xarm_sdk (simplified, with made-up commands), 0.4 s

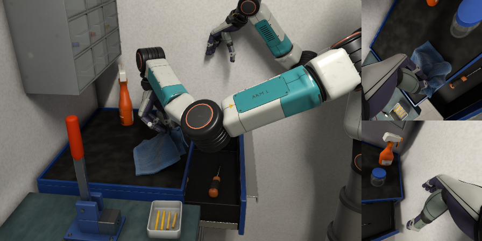R 565 9 414, 0 0 -100, 100 0 0, 93, tips 15 -10 122, 21 103 119, 4 105 123, -13 105 119, -28 101 98. L 509 323 258, -57 -28 -78, -62 -47 62, 0, tips 16 -39 123, 21 -53 121, 4 -52 124, -12 -48 119, -28 -50 106. Camera -232 933 765, 66 -60 -45, -68 -73 -2
right.set_servo_cartesian([565.0, 8.6, 413.9, -180.0, 0.0, 90.0])
right.set_gripper_position(850)
right.move_thumb(14.8, -9.7, 122.0)
right.move_index(21.3, 103.4, 119.1)
right.move_middle(3.9, 105.1, 122.9)
right.move_ring(-12.6, 105.4, 119.5)
right.move_little(-28.4, 101.5, 98.4)
left.set_servo_cartesian([509.1, 323.0, 258.0, 141.2, 5.6, -57.1])
left.set_gripper_position(0)
left.move_thumb(15.8, -39.0, 123.1)
left.move_index(21.0, -52.9, 120.5)
left.move_middle(4.0, -51.5, 124.0)
left.move_ring(-12.4, -47.5, 119.3)
left.move_little(-27.8, -49.6, 105.6)

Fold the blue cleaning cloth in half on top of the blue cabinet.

right.set_servo_cartesian([565.0, 8.8, 413.9, -180.0, 0.0, 90.0])
left.set_servo_cartesian([507.1, 322.0, 261.9, 139.8, 6.2, -57.6])
left.move_thumb(17.3, -60.2, 113.9)
left.move_index(20.2, -42.6, 116.7)
left.move_middle(4.6, -44.9, 120.8)
left.move_ring(-12.4, -48.3, 119.4)
